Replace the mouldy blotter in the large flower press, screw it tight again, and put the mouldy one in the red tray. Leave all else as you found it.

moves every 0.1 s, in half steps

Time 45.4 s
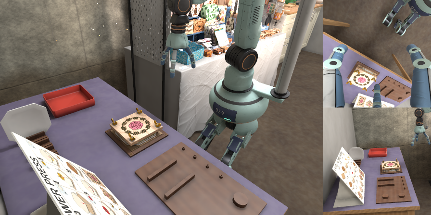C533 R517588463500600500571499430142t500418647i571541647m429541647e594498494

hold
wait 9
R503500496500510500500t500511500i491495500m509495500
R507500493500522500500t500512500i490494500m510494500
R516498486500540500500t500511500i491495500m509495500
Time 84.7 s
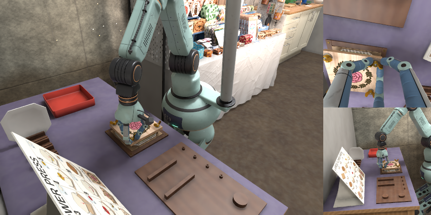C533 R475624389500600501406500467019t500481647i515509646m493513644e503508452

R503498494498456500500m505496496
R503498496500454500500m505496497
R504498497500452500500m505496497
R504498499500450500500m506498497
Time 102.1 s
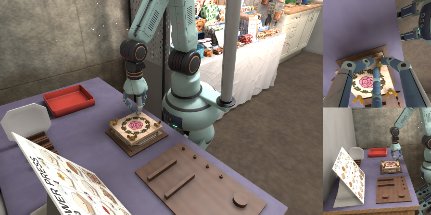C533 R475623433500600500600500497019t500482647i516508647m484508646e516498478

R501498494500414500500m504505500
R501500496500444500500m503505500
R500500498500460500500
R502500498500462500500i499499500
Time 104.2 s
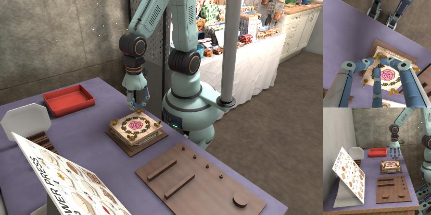C533 R475618431500600500560500420020t500482647i515509646m485510646e518498480

R486500486500608500500
R482500483498610500500
R479500479498610500500
R477500477500610500500
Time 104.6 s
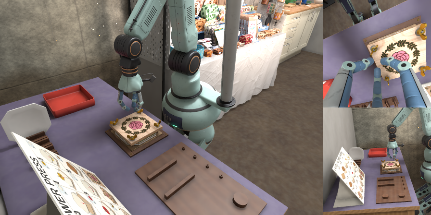C533 R471618427500600500472500404020t500482647i515509646m485510646e515498477

R477500477500608500500
R475500474500610502500
R475500474498610502500
R473500474498610500500
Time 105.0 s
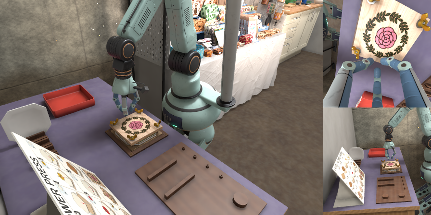C533 R465618422500600500411500455020t500482647i515509646m485510646e511500472

R473500474498610500500
R475500474500610500500
R477500477500608500500
R477500477500610502500
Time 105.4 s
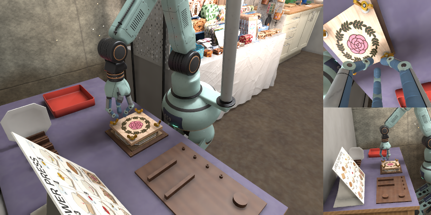C533 R460618416501600500406501534020t500482647i515509646m485510646e506502467

R479500479500612502500
R480500481498610502500
R484500484498610502500
R487500488500610500500
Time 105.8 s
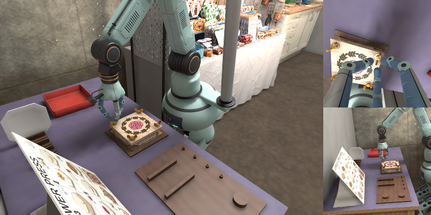C533 R456618412500600500462500592020t500482647i515509646m485510646e504503464

R491500491500610500500
R495500493500602500500
R498500498500562500500
R500500500500524502500
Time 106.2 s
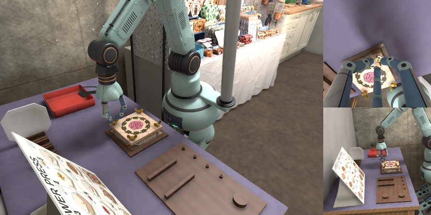C533 R454618411501600500528500596020t500482647i515509646m485510646e502504463

hold
hold
hold
R500510498500498500500
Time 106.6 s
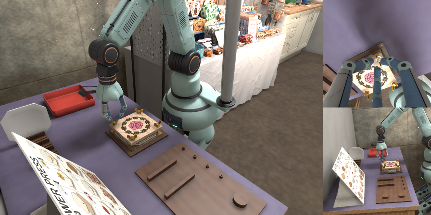C533 R454618411500600500530500595020t500482647i515509646m485510646e503504463

R500522498500496500500
R500524498500494500500
R502520498500490498500
R504512499500464500500
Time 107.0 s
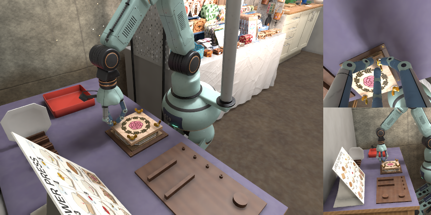C533 R455623411500600500525500597020t500482647i515509646m485510646e501505461

R504508501500436500500
R504502501500432500500
R504500501500438500500
R504500501500442500500
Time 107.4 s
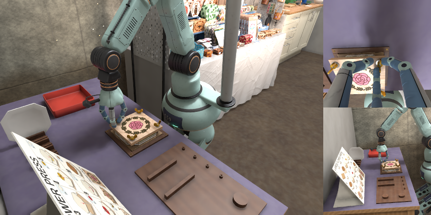C533 R455624410500600500485500599020t500482647i516510646m484508646e501505461

R504500503500444500500
R502500502500464500500i499498500
Rm502503500
Ri499497500m502504500
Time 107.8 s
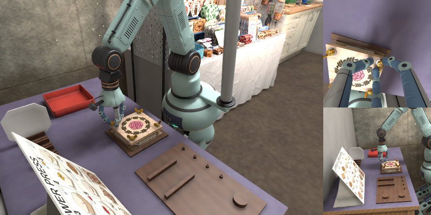C533 R456624411500600500454500589021t500482647i516511647m483506646e501505461

Rm502505500
R500500500500496500500
R502500500500474498500i498496499m503506500
R504502503500450498500
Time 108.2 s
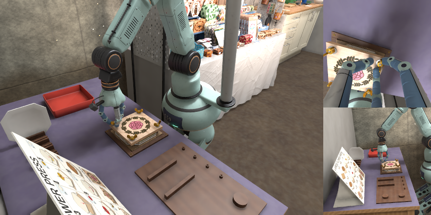C533 R456623411500600500447500585021t500482647i516510647m484508646e501505461

R503502504500432500500
R503500504500418500500i498496499m502505501
R503500504500408500500
R501500506500400500500i498496498
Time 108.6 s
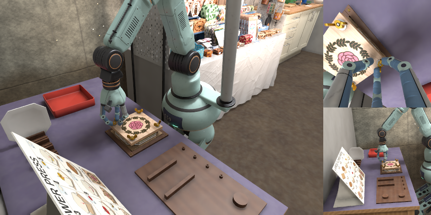C533 R457623412500600500409500542020t500482647i516510647m484509647e502505462

R501502508500392500500
R499502508502388500500i498496498m502504500
R497500508502386500500
R497500508500386498500
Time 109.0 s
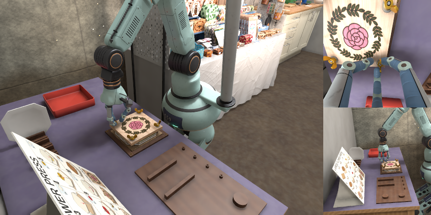C533 R457623414500600500408500462020t500482647i516509647m485509647e502504463

R495500505500384498500
R495500505502382500500
R494500503502382500500i497496499
R494500501500382500500m502503499
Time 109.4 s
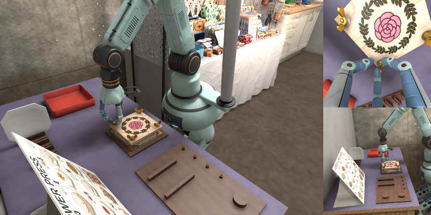C533 R456623415500600500468500405020t500482647i516509647m484510647e502504463

R492500501500384500500m502502499
R492500499500386500500
R492500497502382500500
R493500495502384500500i499497498
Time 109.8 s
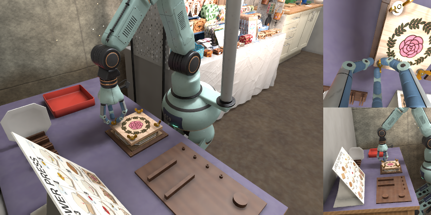C533 R454623414500600500552500415020t500482647i515509647m484510647e501505463

R495500493500386500500
R497500494500384500500m503502499
R499500494500384500500
R499500492502382500500m503502500
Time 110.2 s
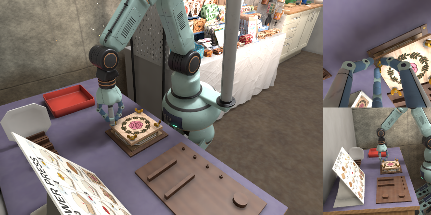C533 R453623413500600499599500484020t500482647i515508646m484509646e500505462

R501500492502384500500
R503498492500390500500i499498500
R503500496500430500500m502502500
Ri499499500
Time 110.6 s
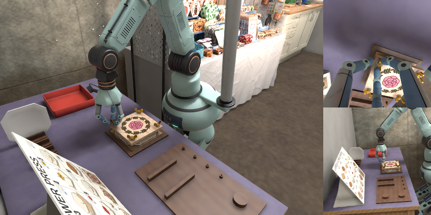C533 R453623411500600500585500553020t500482647i516508646m484509647e500505461

R500500500500496500500
hold
hold
R499500504500532500500
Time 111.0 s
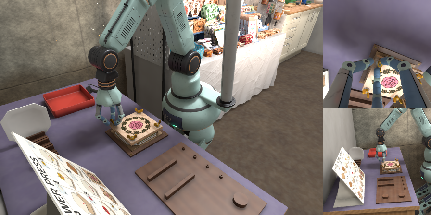C533 R453623411500600500584500554020t500482647i516509647m484509647e500505461

R497498506500564500500
R497490504500580500500i499500500
R500480502500590500500i500501500
R500476500500594500500m499499500
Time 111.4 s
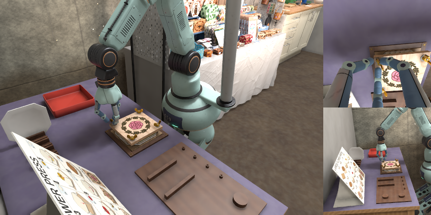C533 R453621412500600500600500501019t500482647i515508646m486511647e501505462

R502478498500592500500i501501500m499498500
R512486498500594500500
R527496496500592502500m499499500
R549500494500592502500
